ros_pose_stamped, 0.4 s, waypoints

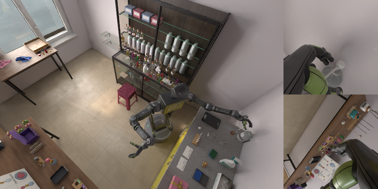R 362 -643 369, -57 -75 -33, 77 -34 -55, 96, tips 15 -12 123, 21 106 124, 4 106 125, -13 107 122, -28 104 102. L 628 629 352, 85 2 -53, 4 -100 2, 62, tips 15 -8 124, 24 -85 125, 6 -86 125, -10 -40 66, -21 -39 60. Base. Camera 617 -698 1688, -50 25 -83, 38 92 4
right_pose: {position: {x: 0.3622, y: -0.6434, z: 0.3689}, orientation: {x: 0.585, y: 0.570, z: -0.571, w: 0.089}}
right_gripper: {position: 0.0960}
right_thumb: {thumb_x: 0.0150, thumb_y: -0.0120, thumb_z: 0.1231}
right_index: {index_x: 0.0211, index_y: 0.1056, index_z: 0.1242}
right_middle: {middle_x: 0.0040, middle_y: 0.1063, middle_z: 0.1253}
right_ring: {ring_x: -0.0125, ring_y: 0.1067, ring_z: 0.1216}
right_little: {little_x: -0.0281, little_y: 0.1044, little_z: 0.1022}
left_pose: {position: {x: 0.6283, y: 0.6294, z: 0.3515}, orientation: {x: 0.875, y: 0.022, z: 0.483, w: 0.002}}
left_gripper: {position: 0.0620}
left_thumb: {thumb_x: 0.0148, thumb_y: -0.0085, thumb_z: 0.1245}
left_index: {index_x: 0.0240, index_y: -0.0852, index_z: 0.1253}
left_middle: {middle_x: 0.0064, middle_y: -0.0858, middle_z: 0.1253}
left_ring: {ring_x: -0.0097, ring_y: -0.0399, ring_z: 0.0662}
left_little: {little_x: -0.0208, little_y: -0.0391, little_z: 0.0596}
base: {forward: 0.0000, left: 0.0000, turn_left: 0.000}

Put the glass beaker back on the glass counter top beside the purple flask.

right_pose: {position: {x: 0.3628, y: -0.6440, z: 0.3683}, orientation: {x: 0.585, y: 0.572, z: -0.568, w: 0.090}}
left_pose: {position: {x: 0.5799, y: 0.6168, z: 0.3015}, orientation: {x: 0.901, y: 0.087, z: 0.424, w: -0.032}}
left_gripper: {position: 0.0618}
left_thumb: {thumb_x: 0.0148, thumb_y: -0.0086, thumb_z: 0.1245}
left_index: {index_x: 0.0240, index_y: -0.0853, index_z: 0.1253}
left_middle: {middle_x: 0.0063, middle_y: -0.0859, middle_z: 0.1253}
left_ring: {ring_x: -0.0099, ring_y: -0.0403, ring_z: 0.0654}
left_little: {little_x: -0.0209, little_y: -0.0387, little_z: 0.0594}
base: {forward: 0.0001, left: 0.0000, turn_left: 0.000}
